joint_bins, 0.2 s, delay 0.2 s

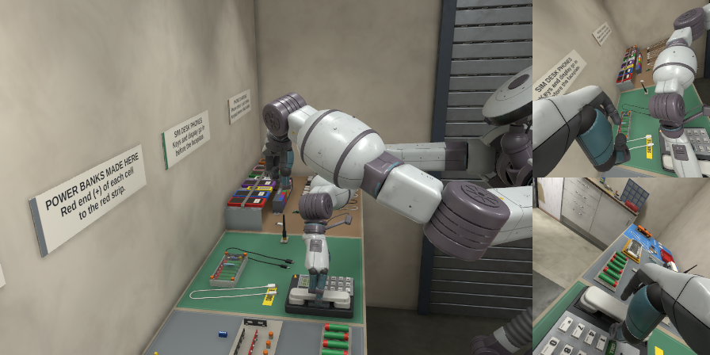R joints 116 11 -94 85 99 -51 -21, 692 254 63, 1 -1 -100, 0 100 -1, 35, tips 21 20 153, 22 96 155, 8 54 90. L joints 133 50 -81 82 112 -78 -25, 799 248 383, 0 0 -100, -50 87 0, 10, tips 24 -37 133, 26 -80 136, 9 -55 93. Torso joints 414. Base. Camera 599 1330 773, 20 -93 -31, -98 -20 -4

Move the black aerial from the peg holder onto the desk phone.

130 128 130 129 129 126 129 76 128 128 128 128 128 128 128 128 129 128 128 128 128 128 128 128 21 128 128 128 128 128 128 128 128 128 128 128 128 128
